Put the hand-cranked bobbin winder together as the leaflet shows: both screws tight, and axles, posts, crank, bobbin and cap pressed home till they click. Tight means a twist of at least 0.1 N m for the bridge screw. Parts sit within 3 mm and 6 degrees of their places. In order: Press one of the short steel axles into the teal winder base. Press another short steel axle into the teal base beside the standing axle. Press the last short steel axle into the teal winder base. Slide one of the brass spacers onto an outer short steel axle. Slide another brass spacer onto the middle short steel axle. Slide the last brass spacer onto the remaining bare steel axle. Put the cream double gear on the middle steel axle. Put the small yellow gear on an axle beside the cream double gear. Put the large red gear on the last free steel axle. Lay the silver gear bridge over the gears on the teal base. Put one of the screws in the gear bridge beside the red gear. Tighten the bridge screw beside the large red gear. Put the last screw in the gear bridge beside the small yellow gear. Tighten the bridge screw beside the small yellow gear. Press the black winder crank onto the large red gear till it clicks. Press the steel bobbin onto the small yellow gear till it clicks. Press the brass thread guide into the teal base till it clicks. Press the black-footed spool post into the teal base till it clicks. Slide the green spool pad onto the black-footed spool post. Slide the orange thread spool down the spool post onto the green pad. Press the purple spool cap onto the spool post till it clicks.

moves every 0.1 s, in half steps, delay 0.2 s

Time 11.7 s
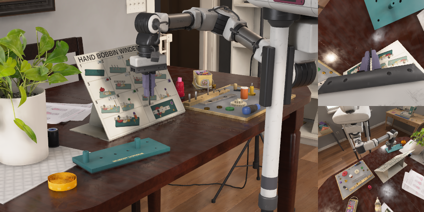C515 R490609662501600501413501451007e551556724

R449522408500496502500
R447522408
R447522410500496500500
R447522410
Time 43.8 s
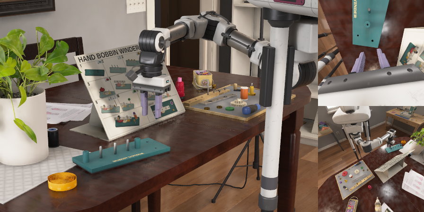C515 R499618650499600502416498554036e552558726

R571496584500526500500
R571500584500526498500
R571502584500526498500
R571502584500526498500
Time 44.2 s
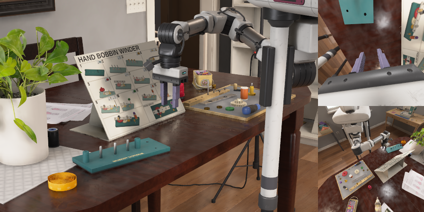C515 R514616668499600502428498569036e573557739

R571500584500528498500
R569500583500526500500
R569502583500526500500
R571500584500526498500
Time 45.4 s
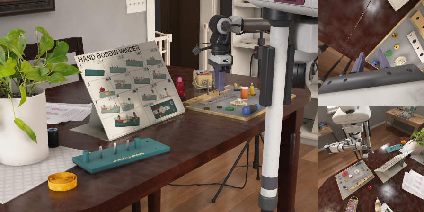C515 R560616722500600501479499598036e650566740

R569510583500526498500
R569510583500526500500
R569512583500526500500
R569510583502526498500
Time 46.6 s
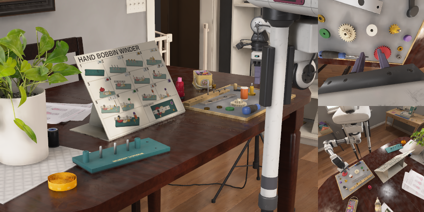C515 R605623776500600500537500593036e676575721

R559512573502522500500e497512505
R548514556502518500500e491514513
R531516539500512498500
R514510521500506498500
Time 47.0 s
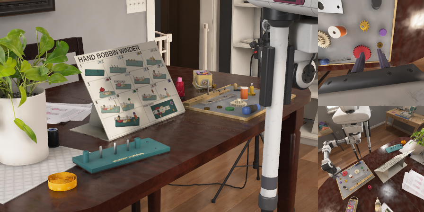C515 R619626792500600500552501585036e675577723

hold
R500500500502500500500
hold
R498504500
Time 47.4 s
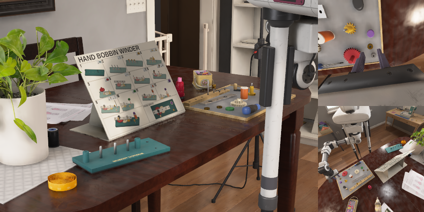C515 R622628795500600499556500583036e675578723

R498518500
R498536498
R498548498
R498552498
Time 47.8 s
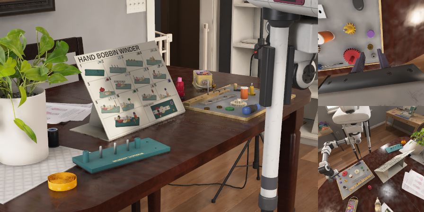C515 R622630795500600500556500583036e675580723

R498546498
R500534500
R500518500
hold
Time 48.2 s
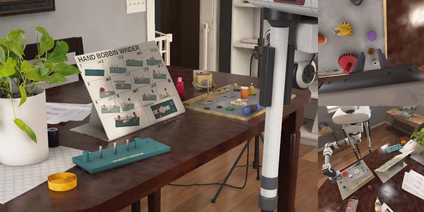C515 R621641795500600500556500583036e675584723

hold
R500500500500500500464
hold
hold
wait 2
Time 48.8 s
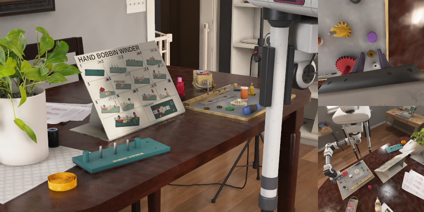C515 R621642795500600500556500583036e675585723

hold
hold
hold
R500474500
R498444498
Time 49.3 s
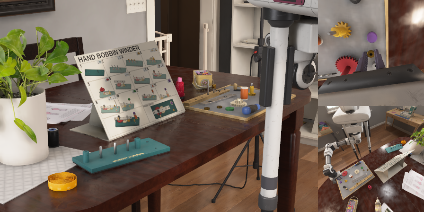C515 R621642795500600500556500583020e675585723

R489424485500496500500
R475420471500492500500
R455442448500488500500
R439470429500482500500
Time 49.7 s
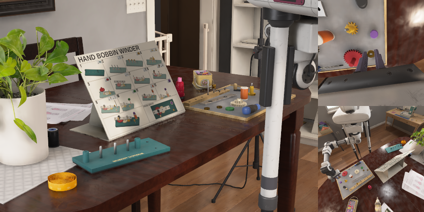C515 R619628792500600500554499584020e676577722

R431486419498480500500
R427488418498480500500e497498504
R425490418498480500500
R425490416500478502500
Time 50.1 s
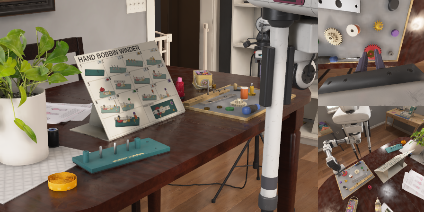C515 R605623775501600501541499591020e676574721

R427490416500478502500
R427490416498480500500
R427490418498480500500
R427490418500478500500
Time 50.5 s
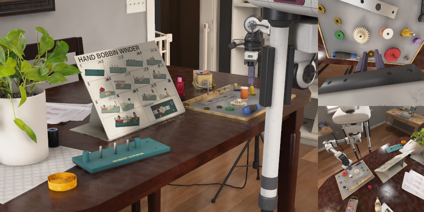C515 R589620757501600501527499596020e672572725

R427490418500478502500
R427490418498480502500
R427490416498480500500
R427488418500480500500
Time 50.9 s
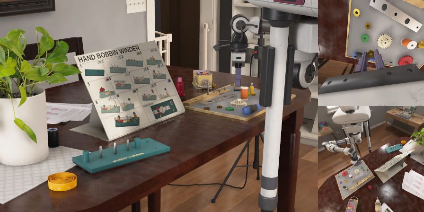C515 R575619742500600501513499599020e665569730

R427488418500480502500
R427490416500480502500
R427492418500478500500e398482539
R427496418498478500500e393482534
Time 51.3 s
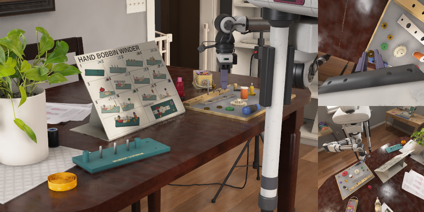C515 R557616722500600501496499600020e645562741

R427498418498480500500e389482527
R429500416500480502500e385476514
R427500416500480502500e382478507
R427500418500480502500
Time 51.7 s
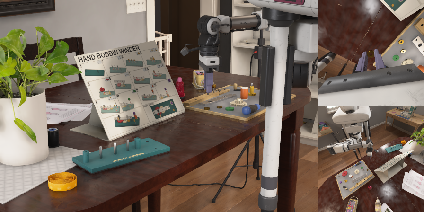C515 R542615704501600501480499598020e620558747

R427500418500480500500e370504496
R429500416500478500500e369526494
R429500418500478502500e375520481
R427500418500480502500
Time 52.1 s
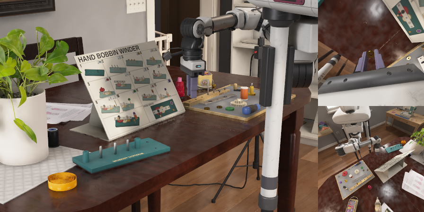C515 R526615686500600502465499594020e592558746

R427498416500480500500
R427500416500480500500
R427502418500480502500
R429502418500480502500
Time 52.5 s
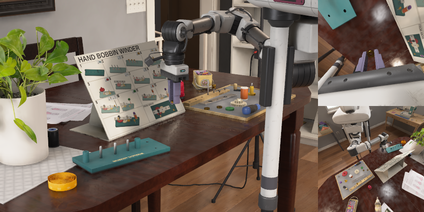C515 R510615668501600502451499587020e567557736

R429506418500478502500
R427512418500478502500
R426518420500480502500
R428518420500480502500
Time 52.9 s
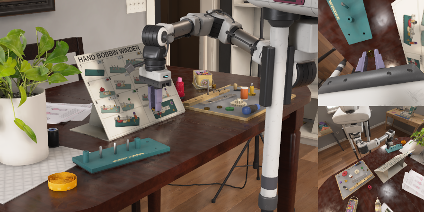C515 R494617650500600502438498578020e548558722

R429518418500480502500
R427518418500480502500
R426518420500480502500
R428518422500480502500
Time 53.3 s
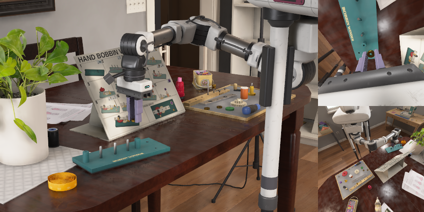C515 R479621632500600502427498568020e533562704

R431516425500480502500
R435516430500482502500
R448514445500486502500
R463508462500490502500
